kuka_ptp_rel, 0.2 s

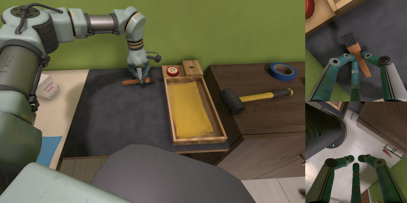R joints 128 63 -106 128 -104 115 -87, 347 -294 989, 0 1 -100, 37 -93 -1, 13, tips 0 -14 146, 13 7 146, -13 7 146. L joints 98 38 -107 81 -105 93 -141, 568 239 829, -3 -7 -100, -90 -43 6, 14, tips 0 23 148, 10 -6 147, -8 -8 147. Torso joints 256. Base. Head 19 50. Camera 99 22 1286, 60 20 -77, 32 -95 0

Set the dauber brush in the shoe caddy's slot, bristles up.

R: PTP_REL {A1 -0.03, A2 0.10, A3 -0.07, A4 -0.09, A5 -0.06, A6 0.00, A7 -0.18}
L: PTP_REL {A1 -5.82, A2 9.26, A3 10.22, A4 6.57, A5 7.79, A6 -12.43, A7 2.82}
L: GRIP(0.0)
L: SET_thumb({thumb_x 0.0, thumb_y -3.7, thumb_z -1.3})
